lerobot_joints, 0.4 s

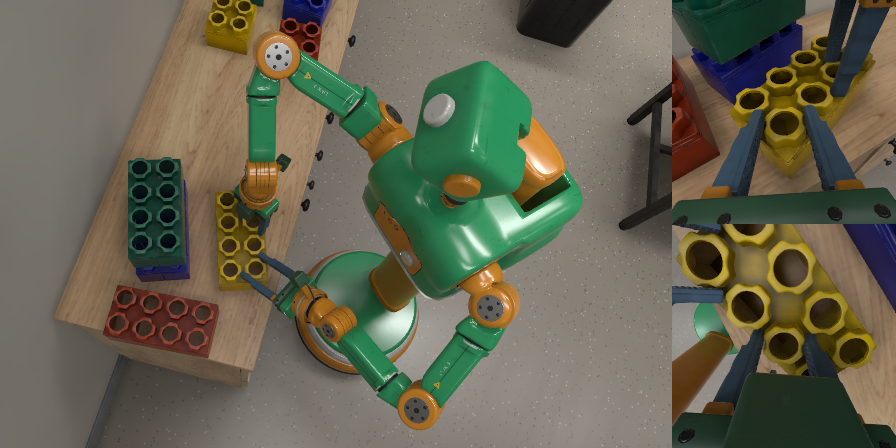R joints -46 131 22 129 90 -46 46, 305 -211 81, 8 2 -100, 33 -95 0, 42. L joints 52 28 -88 108 -149 25 24, 347 -122 87, 29 -84 -47, -95 -33 0, 42. Torso joints 792. Camera 517 141 1285, -28 -21 -94, -85 51 14
{"right_j1.pos": -46.1, "right_j2.pos": 130.9, "right_j3.pos": 22.4, "right_j4.pos": 129.1, "right_j5.pos": 89.8, "right_j6.pos": -46.4, "right_j7.pos": 45.7, "right_grip.pos": 53, "left_j1.pos": 51.8, "left_j2.pos": 27.7, "left_j3.pos": -88.2, "left_j4.pos": 107.7, "left_j5.pos": -148.6, "left_j6.pos": 25.0, "left_j7.pos": 24.4, "left_grip.pos": 53, "t1.pos": 792.2}

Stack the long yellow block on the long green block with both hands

{"right_j1.pos": -37.0, "right_j2.pos": 129.2, "right_j3.pos": 23.7, "right_j4.pos": 130.9, "right_j5.pos": 98.6, "right_j6.pos": -52.7, "right_j7.pos": 40.7, "right_grip.pos": 41, "left_j1.pos": 56.1, "left_j2.pos": 29.1, "left_j3.pos": -85.7, "left_j4.pos": 114.4, "left_j5.pos": -144.8, "left_j6.pos": 31.0, "left_j7.pos": 26.0, "left_grip.pos": 41, "t1.pos": 792.3}
